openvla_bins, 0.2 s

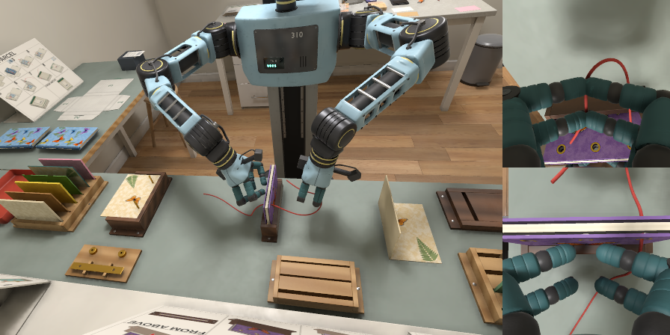R 26 68 750, 62 63 48, -17 70 -70, 16, tips 19 -16 109, 19 16 109, -19 16 109, -19 -16 109. L 149 72 723, -7 68 73, -32 68 -66, 0, tips 19 5 107, 19 -5 107, -19 -5 107, -19 5 107. Base. Camera 643, -13 -72 -68

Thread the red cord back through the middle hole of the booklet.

128 128 128 128 128 128 36 128 128 128 128 128 128 128 128 128 128 128 128 124 128 128 127 121 122 0 128 128 128 128 128 128 128 128 128 128 128 128 128 128 128
